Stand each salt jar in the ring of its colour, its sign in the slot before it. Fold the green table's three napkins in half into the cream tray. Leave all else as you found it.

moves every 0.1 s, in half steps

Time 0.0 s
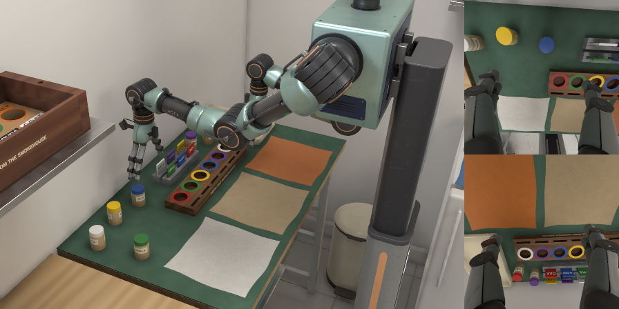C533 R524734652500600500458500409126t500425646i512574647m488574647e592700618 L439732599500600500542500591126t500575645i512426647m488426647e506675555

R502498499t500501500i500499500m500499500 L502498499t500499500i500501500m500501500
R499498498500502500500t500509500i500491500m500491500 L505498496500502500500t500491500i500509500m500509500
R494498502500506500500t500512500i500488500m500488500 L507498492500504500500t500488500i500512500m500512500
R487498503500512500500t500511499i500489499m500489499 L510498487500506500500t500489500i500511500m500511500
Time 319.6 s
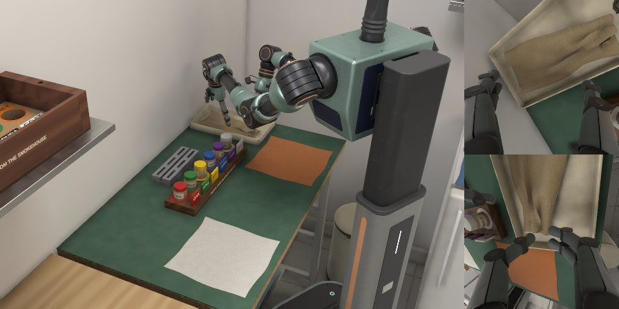C533 R527758728479592467549539578020t500481646i512518646m488518647e594706689 L491755728506594532552525418126t500576646i512426646m488426647e525708638

R503502498503502498500 L516500488495476494500
R504502499503502498500 L514500489495476494500
R503502500503504498500 L514500489496476491500
R503502500503504498500 L514500489496476491500
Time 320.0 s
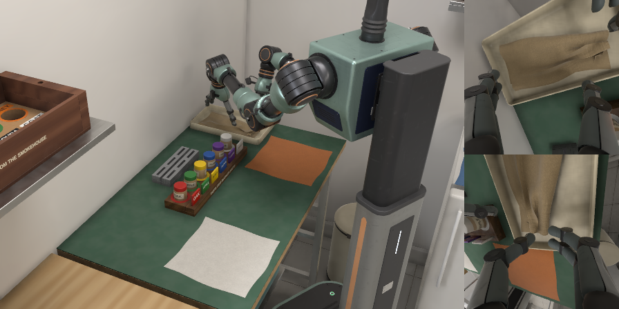C533 R528759728480593469551537578020t500481646i512518646m488518647e594706688 L494755726506595530567519428126t500576646i512426646m488426647e527709638

R502504499504502499500 L514502489496476491500
R502504499506502498500 L516504488495478494500
R503508498505502496500 L514508489495478494500
R503510498505502496500 L517514489496476491500
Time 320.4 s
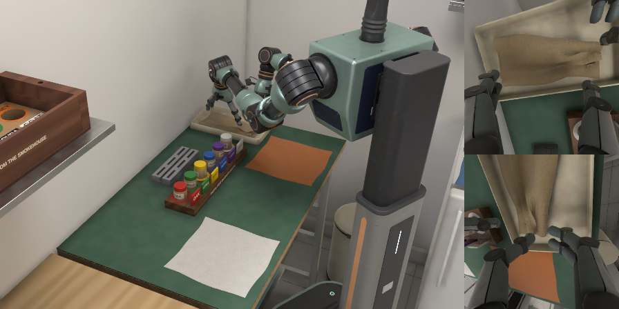C533 R528760728481594472553534578020t500481646i512518646m488518647e594707687 L496757724506596528578513439126t500576646i512426646m488426647e530711637

R503514498505502496500 L517516489496476491500
R502514499506502498500 L516518488496476491500
R503512498505502496500 L514516489495480494500
R502510499503502498500 L511514491496482495500
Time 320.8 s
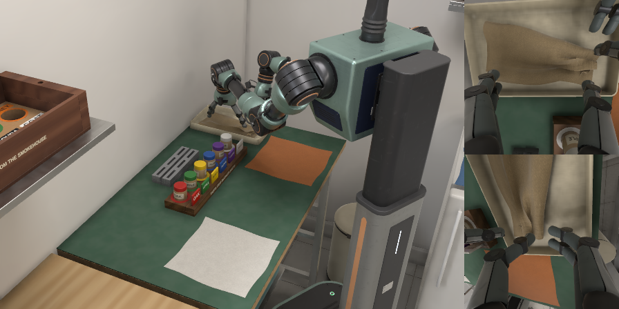C533 R528763728483595476555530578020t500481646i512518646m488518647e594708685 L499761722508596526588506453126t500576646i512426646m488426647e531712636

R500506497503502498500 L511508494498486497500
R502504499 L506504495499490496500
L505502496
hold
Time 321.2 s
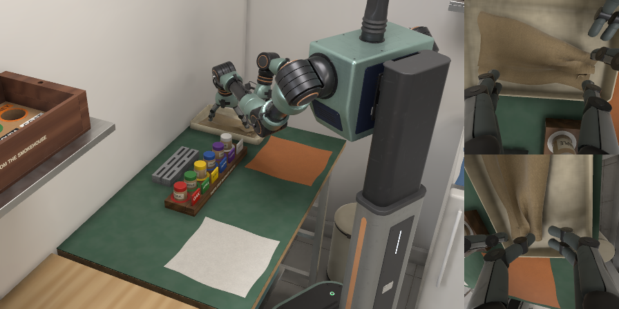C533 R528765728484596477556528578020t500481646i512518646m488518647e594708685 L501762721508596525591503459126t500576646i512426646m488426647e532713636

hold
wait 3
L499496498
hold
L499498498
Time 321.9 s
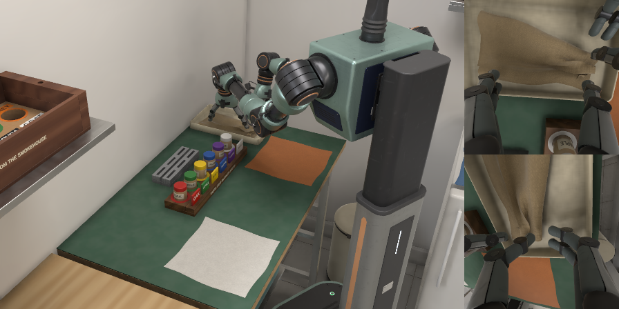C533 R528765728484596477556528578020t500481646i512518646m488518647e594708685 L500762721508596525591503459126t500576646i512426646m488426647e532713636

hold
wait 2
R502500496 L502498499
R501502494
R500504493
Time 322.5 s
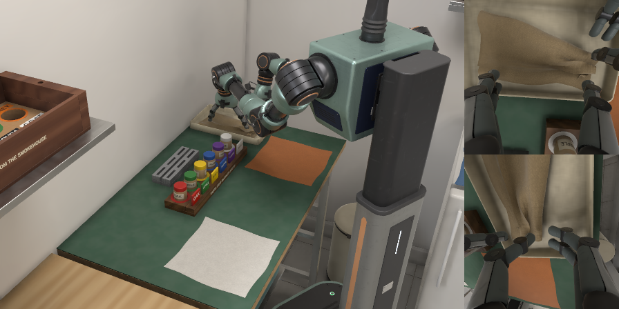C533 R528765728484596477556528578020t500481646i512518646m488518647e594708685 L500763721508596525591503459126t500576646i512426646m488426647e532713636

R500504493
R498506491
R498506491
R498508491
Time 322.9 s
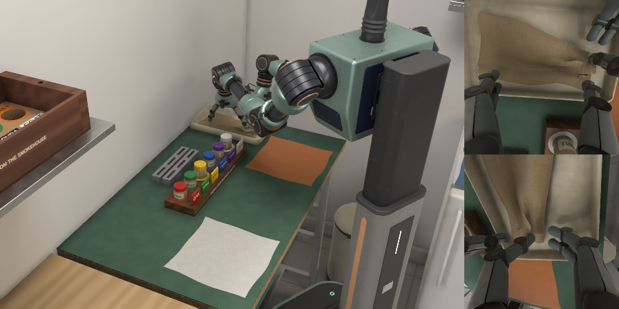C533 R527767727484596477556528578020t500481646i512518646m488518647e593708684 L500763721508596525591503459126t500576646i512426646m488426647e532713636

R500508493
R501510494
R500510497501502502500
R500510497
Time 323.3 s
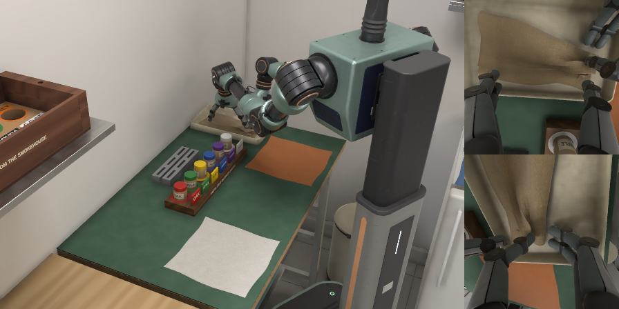C533 R527769726484596477556528578020t500481646i512518646m488518647e593708683 L500763721508596525591503459126t500576646i512426646m488426647e532713636

R502508496
R502506496
R502506496
R500504497
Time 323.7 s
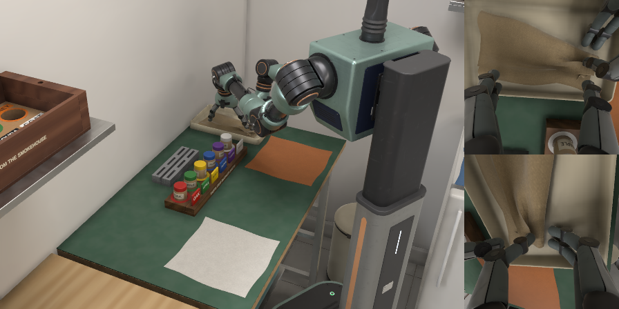C533 R527771726483596478556528578019t500481646i512518646m488517646e594709683 L500762721508596525591503459126t500576646i512426646m488426647e532713636

R502496499
Ri500500501
Rm500501500
hold
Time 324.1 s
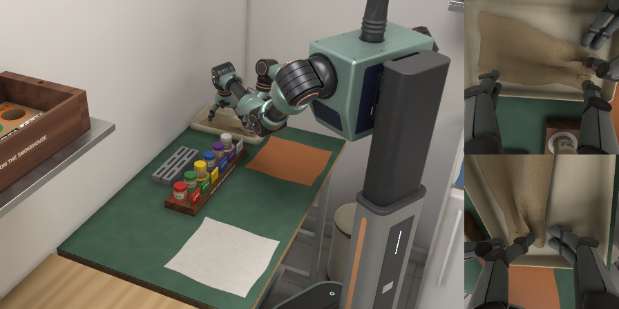C533 R527771726483596477556528578020t500481646i512518647m488518647e594709683 L500763721509596525591503459126t500576646i512426646m488426647e532713636

R503498498
hold
Rt500505500i500494500m500495500
hold
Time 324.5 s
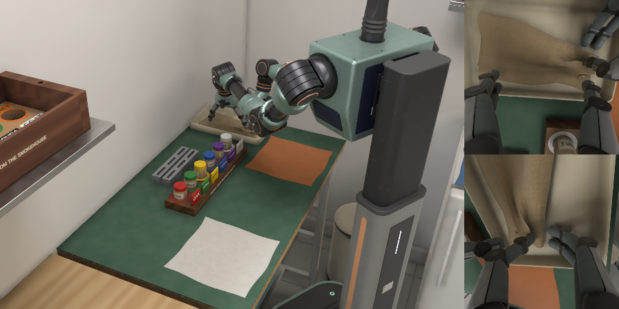C533 R527771726483596477556528578018t500482646i512517647m488517647e594709683 L500762721508596525591503459126t500576646i512426646m488426647e532713636

R500500497t500505500i500494500m500495500
Rt500505500i500494500m500495500
Rt500505500i500494500m500495500
Rt500505500i500494500m500495500
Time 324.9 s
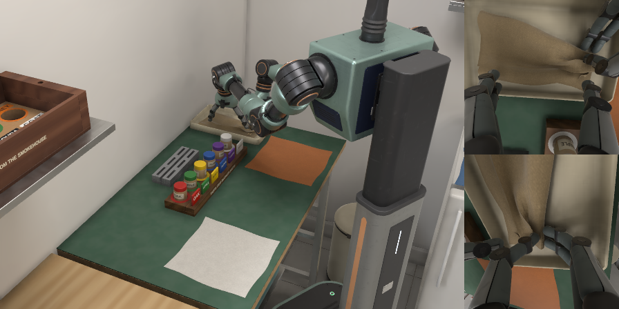C533 R527771726483596477556528578004t500489646i512509647m488511647e594709683 L500763721508596525591503459126t500576646i512426646m488426647e532713636

Rt500505500i500494500m500495500
Rt500505500i500494500m500495500
Rt500505500i500494499m500494500
Rt500502499m500493499
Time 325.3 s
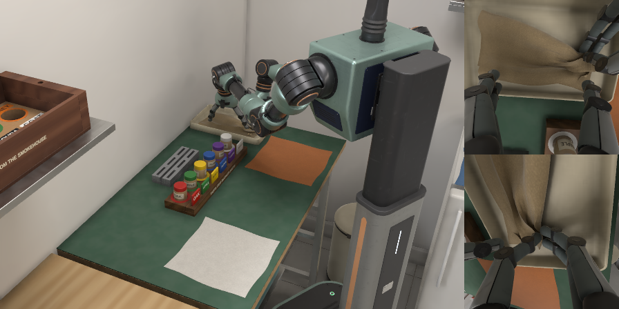C533 R527771726483596477556528578000t500491646i512506648m488508648e594709683 L500763721508596525591503459126t500576646i512426646m488426647e532713636

Rt500503498i500496498m500494498
Rt500512495i500490496m500491496
Rt500520490i500484492m500486492
Rt500525486i500480489m500482490
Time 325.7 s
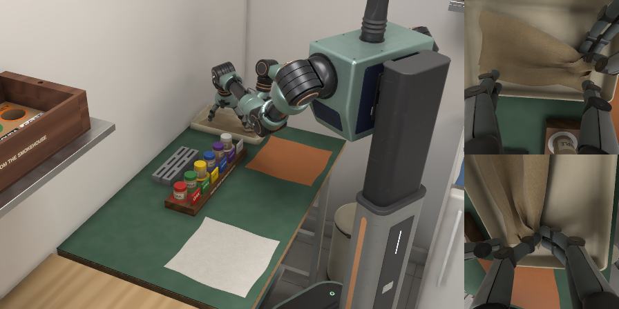C533 R527771726483596477556528578000t500491646i512504648m488506648e594709683 L500763721508596525591503459126t500576646i512426646m488426647e532713636

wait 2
Rt500524487
R503500498
hold
R502500499
R502500499
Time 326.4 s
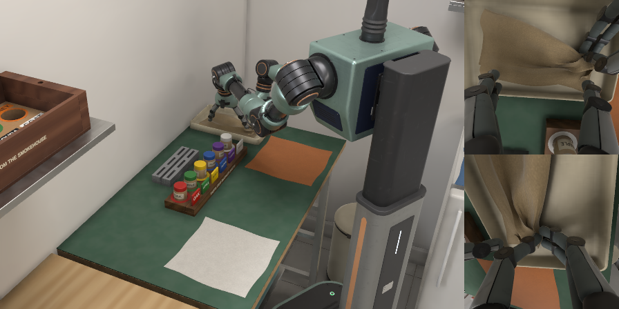C533 R527771726483596477556528578000t500492646i512504647m488506647e594709683 L500762721508596525591503459126t500576646i512426646m488426647e532713636

hold
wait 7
L502500499
L502504499
L500508500
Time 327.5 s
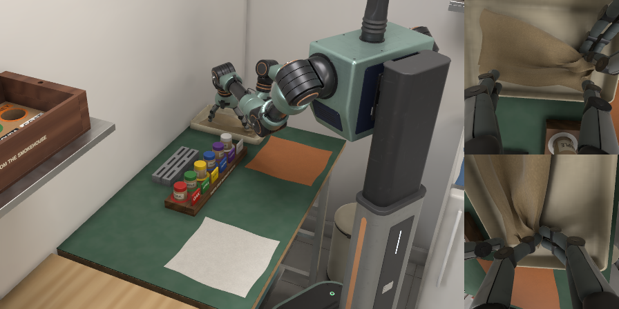C533 R527771726483596477556528578000t500492646i512504647m488506647e594709683 L500763721508596525591503459126t500576646i512426646m488426647e532713636

L500510500
L500510500
L500510500
L500510500
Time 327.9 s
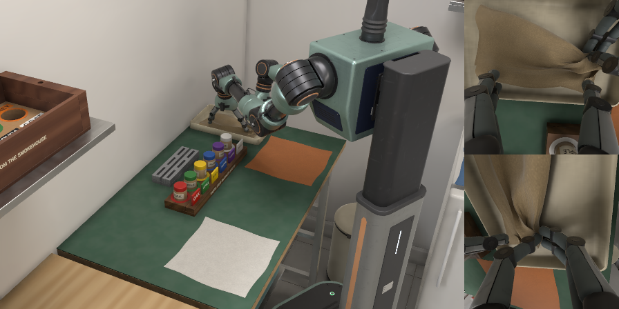C533 R527771726483596477556528578000t500492646i512504647m488506647e594709683 L500766722508596525591503459126t500576646i512426646m488426647e531713636

L500510500
L502510499
L502510499
L502510499
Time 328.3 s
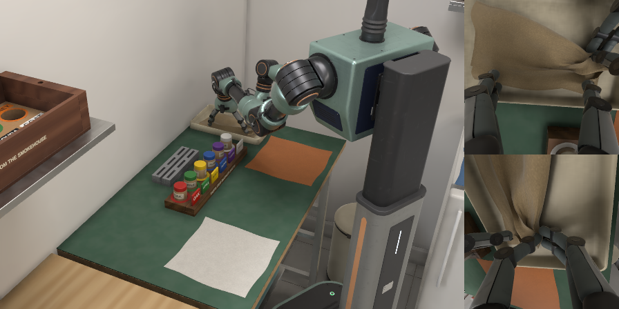C533 R527771726483596477556528578000t500492646i512504647m488506647e594709683 L500768722508596525591503459126t500576646i512426646m488426647e531712636

L502510499
L502510499500500503500
L502510499
L502506499
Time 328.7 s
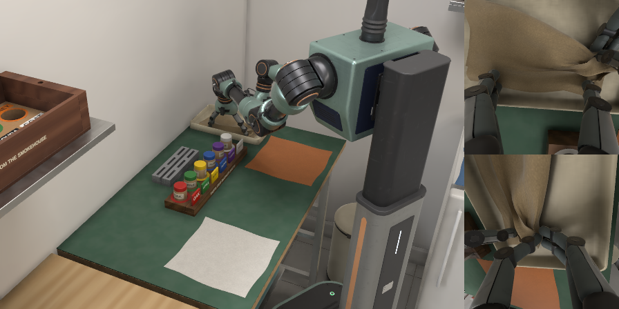C533 R527771726483596477556528578000t500492646i512504647m488506647e594709683 L500771722507597525591503459126t500576646i512426646m488426647e531712636

L502502499
L502500499
L502500499
Lt500499500
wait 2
Lt500499500
L500500497
hold
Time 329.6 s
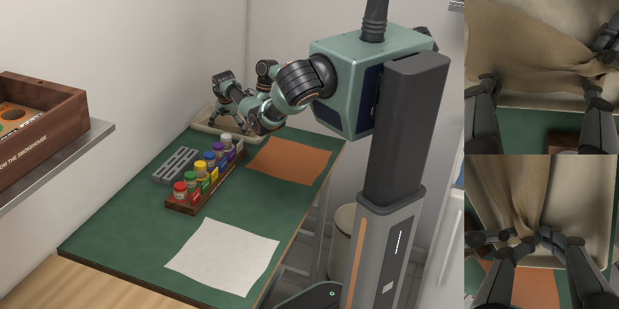C533 R527771726483596477556528578000t500492646i512504647m488506647e594709683 L500771722508597525591503459126t500576645i512426646m488426647e531712636

hold
R502498499 Lt500498500
hold
hold
hold
Lt500499501
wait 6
L502500499t500500501
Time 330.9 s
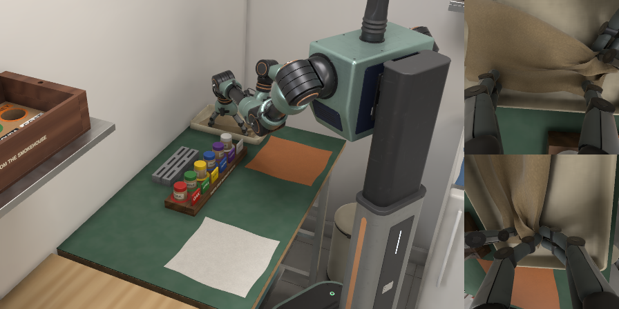C533 R527771726483596477556528578000t500492646i512504647m488506647e594709683 L500771722508597525591503459126t500575645i512426646m488426647e531712636

hold
hold
R502496499
R503494500 L502502499t500499500
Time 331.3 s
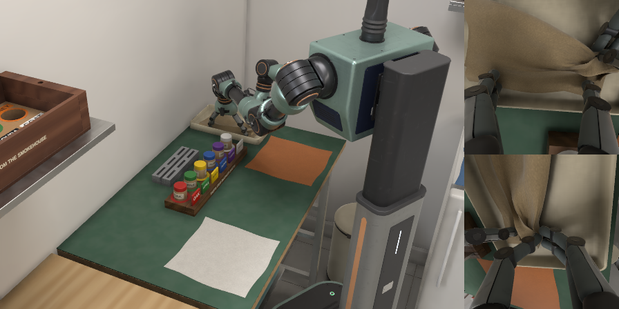C533 R527771726483596477556528578000t500492646i512504647m488506647e594709683 L500771722508597525591503459126t500575646i512426646m488426647e530712636

R504490502
R504488505 L500500497
R506490508
R509490511
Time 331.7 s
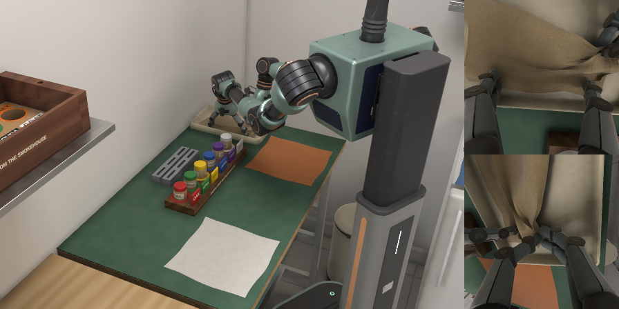C533 R528769728483596478556528578000t500492646i512504647m488506647e594708684 L500771722508597525591503459126t500576645i512426646m488426647e530712636

R510492510 L502500499t500498500
R507494510
R505496506
R504496505 Lt500498501
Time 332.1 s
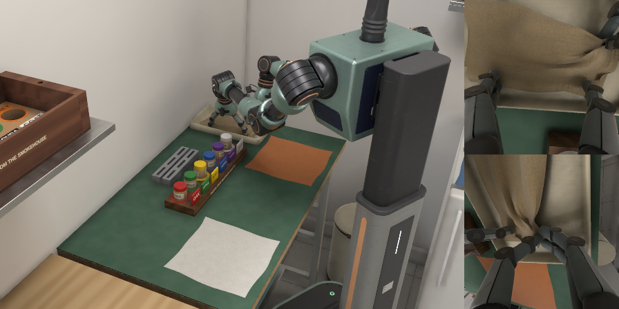C533 R529768730483596477556528578000t500493646i512504647m488506647e594708686 L500771722508597525591503459126t500575645i512426646m488426647e530712636

hold
hold
L502500499
hold
Lt500498501
hold
hold
R502498499
Lt500497501
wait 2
Lt500498502
R501498502
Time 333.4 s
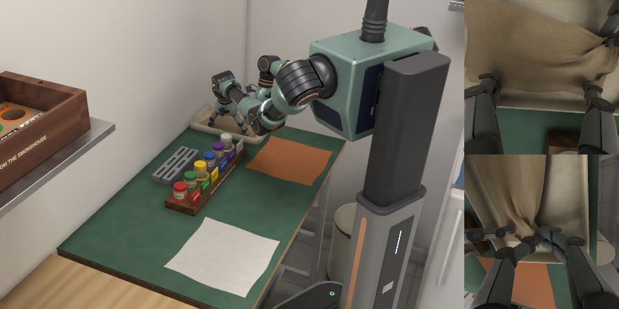C533 R529768730483596477556528578000t500493646i512504647m488506647e595708686 L500771722508597524591503459126t500575645i512426646m488426647e530712636

R502498503502500499500
R504498505
R506498505502498499500 Lt500498500
R506498508502498499500
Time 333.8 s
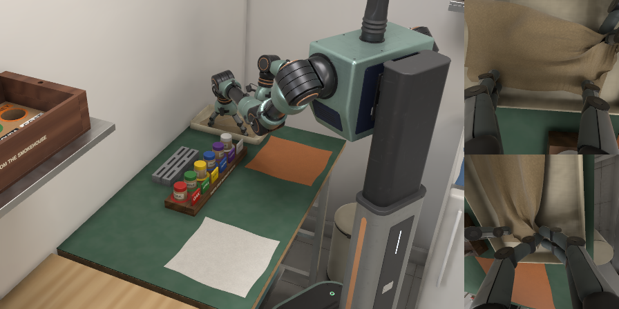C533 R529768731484596478556527578000t500493646i512504647m488506647e594707687 L500771722508597524591503459126t500575646i512426646m488426647e530712636

R507498510503498498500i500481490 L500500497
R506498508503498498500
R506496508503498498500
R506496508503498498500 L502500499
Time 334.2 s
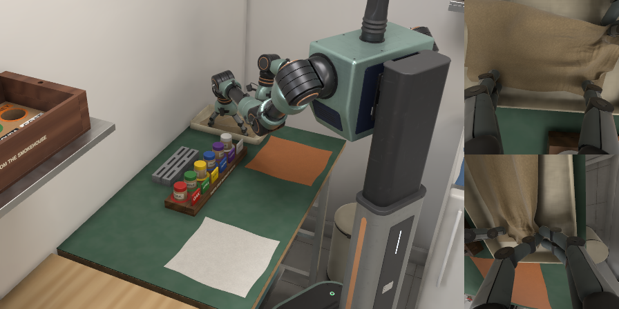C533 R530768733486597480555525579000t500493646i512504647m488506647e594706688 L500771722508597525591503459126t500575646i512426646m488426647e530712636

R506496508504498499500
R507498510504498499500
R502498496500500500500
R500498493500500500500
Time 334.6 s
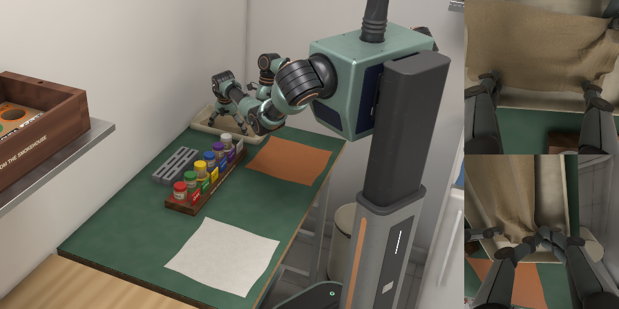C533 R531768735487597481555523580000t500493646i512504647m488506647e594706689 L500771722508597525591503459126t500575646i512426646m488426647e530712636

R500498493
hold
hold
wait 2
R502498499502500499500
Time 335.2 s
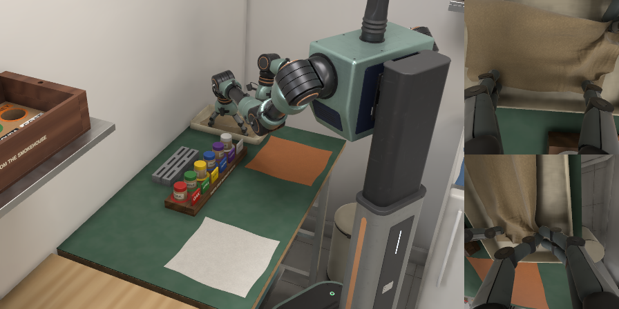C533 R531768734487597481555523581000t500493646i512504647m488506647e594706688 L500771722508597525591503459126t500575646i512426646m488426647e530712636

R503496500503498498500
R504496502503498498500
R505496504503498498500 Lt500499500
R506496508505498496500
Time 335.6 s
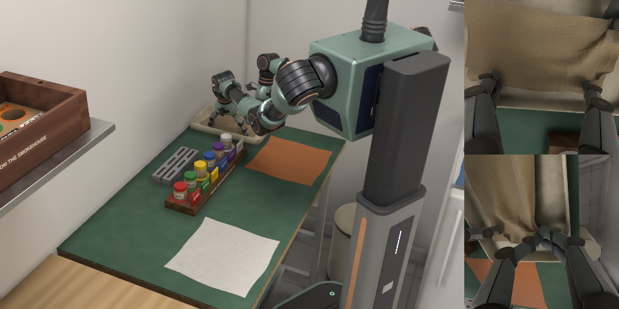C533 R531768735489598483554520582000t500493646i512504647m488506647e594706688 L500771722508597525591503459126t500575645i512426646m488426647e530712636

R506494508505498496500
R506494508505496496500
R509496508505496496500
R508496507506498498500
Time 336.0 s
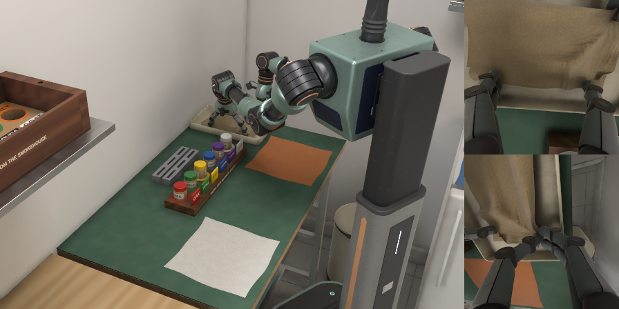C533 R532767737492599486552516584000t500493646i512504647m488506647e593705688 L500771722508597525591503459126t500575645i512426646m488426647e530712636

R508496507506498498500
R505496504 L500500497
hold
hold
R503498500
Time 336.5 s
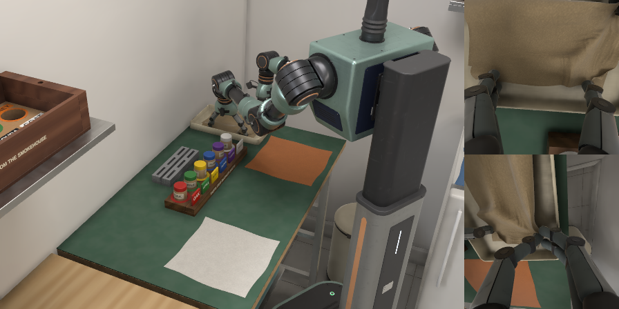C533 R533767738493599488552514584000t500493646i512504647m488506647e593705688 L500771722508597525591503459126t500575645i512426646m488426647e530712636

Lt500498501
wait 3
Rt500519489i500484492m500485492 L500502497
Rt500502496i500501497m500501497
Rt500479500i500517500m500521500
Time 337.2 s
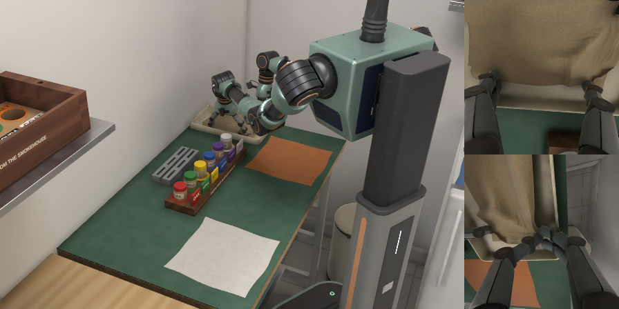C533 R533767738493599488552514584000t500492644i512505646m488507646e593705688 L500772722508597525591503459126t500575645i512426646m488426647e530712636

Rt500476501i500530500m500528500
Rt500473501i500528500m500526500
R504500499502500499500i500524500m500522501
Ri500523501m500520501 Lt500499501
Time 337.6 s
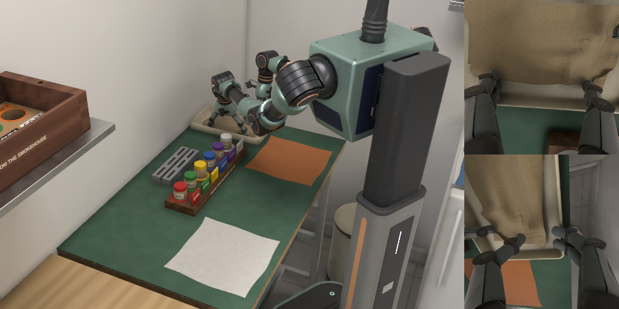C533 R532766737493599489552513585045t500464645i512525645m488527645e593705688 L500771722508597525591503459126t500575645i512426646m488426647e530712636

Ri500522501m500519501
Ri500522501m500518501
Ri500521501m500517501
Ri500520501m500515501
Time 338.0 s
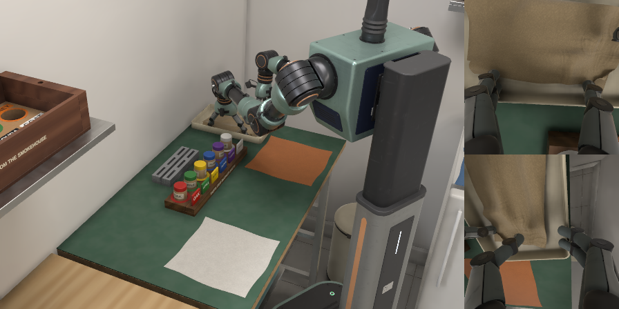C533 R532766737493599489552513585055t500463645i512534645m488536646e593705688 L500772722508597525591503459126t500576645i512426646m488426647e530712636

Ri500519501m500514501 Lt500497501
Rm500512501
Ri500517501
R510506507m500510501 L501498502t500497502
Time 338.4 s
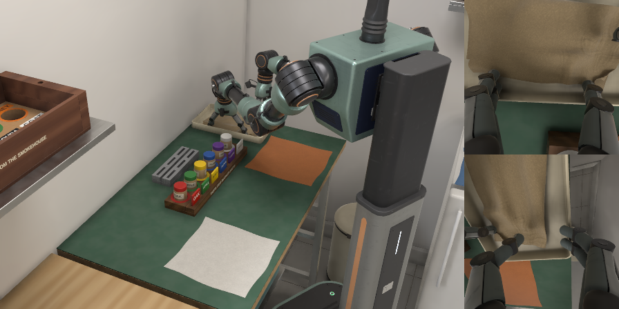C533 R532766737493599489551513585057t500463645i512536646m488539646e593705688 L500772722508597525591503459126t500576645i512426646m488426647e530712636

R510500507m500509501 L501490502
R510492507i500515501 L501478502
R508480504m500503500 L503464500t500498500
R504468499500498500500i500506500m500493499 L502454496t500501499
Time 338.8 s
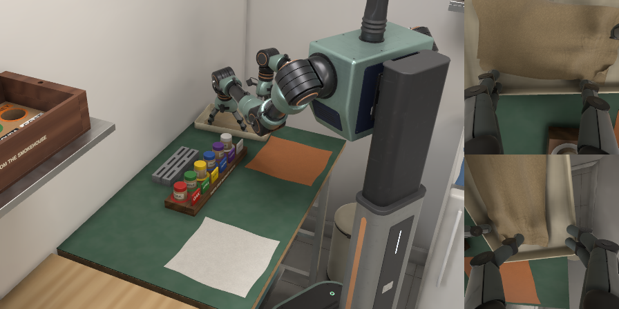C533 R533764739493599489552513584068t500463645i512549647m488546647e593705688 L500767723507597525591503459126t500572647i512426646m488426647e531712636

R504462495500496500500i500501500m500490499 L502452493500502500500
R502464493500488500500i500490500m500491500 L501456492498506501500t500502499
R503468498503478500500i500487500m500495500 L500462493497510502500
R504472499503472500500i500489499 L498468491495514504500
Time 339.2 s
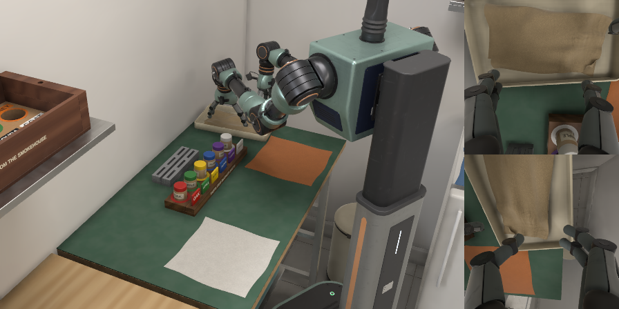C533 R533757738494599490542512590058t500463645i512540647m488537647e593705687 L500759721507597523589504455126t500575646i512426646m488426647e531712637

R506474498504470499500 L499472488494514505500
R506476498504468499500i500497500 L497474487494514505500
R508476497506468501500 L498476484494514505500
R509480498504468502500 L497478482494514502500
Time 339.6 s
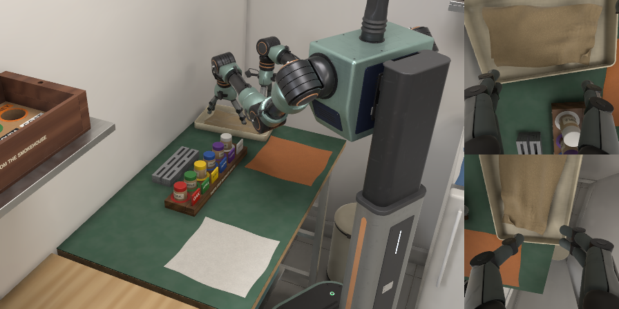C533 R535752738496600492521509597056t500463645i512536647m488536647e592705686 L499754718506598518584505446126t500575646i512426646m488426647e531711638

R509482498503468500500 L498480484494516502500
R510484500504470499500 L496482485494514505500
R507484500504470499500 L499484486494514505500
R508486497504468499500 L499484486494514505500
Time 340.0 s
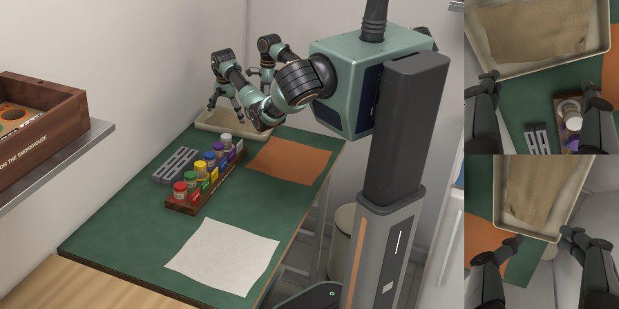C533 R536750739498600493499506600056t500463645i512536647m488536647e592705685 L498751716505599513578504437126t500575646i512426646m488426647e531710638

R506486498504468499500 L499484486494516505500
R507488500506468501500 L499486488494516505500
R507488500504470502500 L499486488495514504500
R508488497503468500500 L499486488495514504500
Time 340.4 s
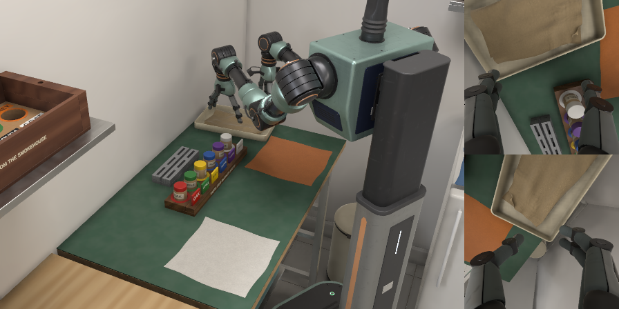C533 R537747739499600496477503597056t500463645i512536647m488536647e591706684 L497748713504600509570504429126t500575646i512426646m488426647e531709639

R506488498504468499500 L499486488494514505500
R506490498504468499500 L499488488494514505500
R506492498506470501500 L500490487492514503500
R506494498504470502500 L500492487495514504500
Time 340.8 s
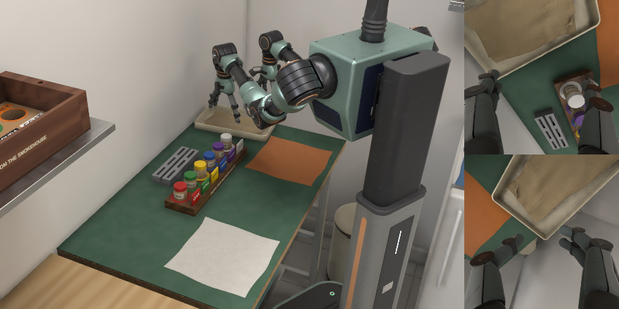C533 R538746739499600500456500590056t500463645i512536647m488536647e591707683 L497746711501600504563502422126t500575646i512426646m488426647e532708640

R503494498503476500500 L500492490495512504500
R504496499 L500496490495510504500
R503498498500496500500 L498496494497508502500
L499498496
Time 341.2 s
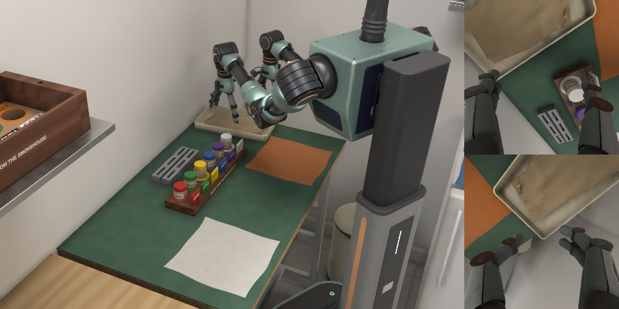C533 R539745739499600500448500585056t500463645i512536647m488536647e591708682 L496746710499600501557502418126t500575646i512426646m488426647e532708640

R502498499
hold
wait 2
R501502504
R501508512
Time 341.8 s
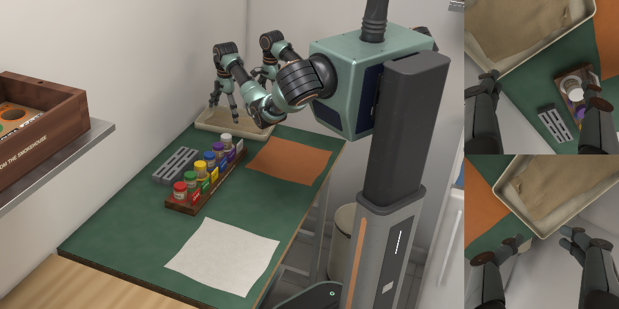C533 R539746740499600500448500586056t500463645i512536647m488536647e592707683 L496746710499600501557502418126t500575646i512426646m488426647e532708640

R500516520
R499520528
R501528537
R500534540
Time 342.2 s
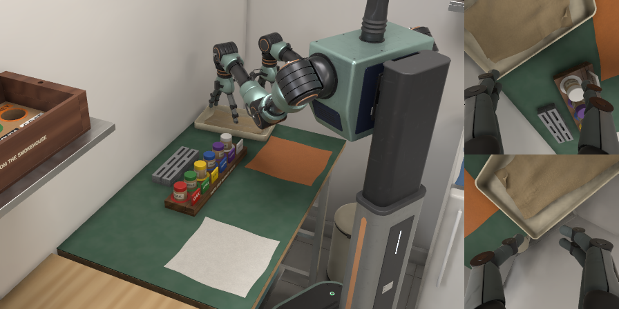C533 R538750745499600500448500586056t500463645i512536647m488536647e593705688 L496746710499600501557502418126t500575646i512426646m488426647e532708640

R501542537
R500546530
R501546517
R499542508
